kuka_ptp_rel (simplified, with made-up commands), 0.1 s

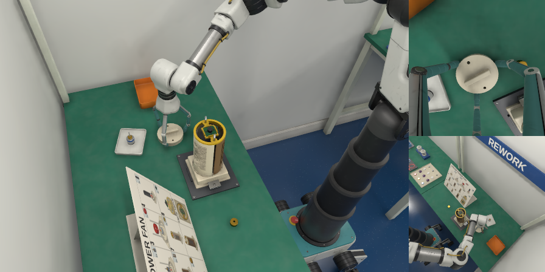R joints 56 48 -86 81 69 -65 -85, 569 -360 15, 0 0 -100, -53 85 0, 92, tips 0 -51 199, 45 27 199, -46 27 199. Torso joints 534. Base. Camera 701 428 979, -20 -60 -78, -96 29 3

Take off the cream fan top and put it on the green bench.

GRIP(96.7)
SET_thumb({thumb_x 0.0, thumb_y -1.9, thumb_z -0.1})
SET_index({index_x 3.0, index_y 1.7, index_z -0.1})
SET_middle({middle_x -2.7, middle_y 2.3, middle_z 0.0})
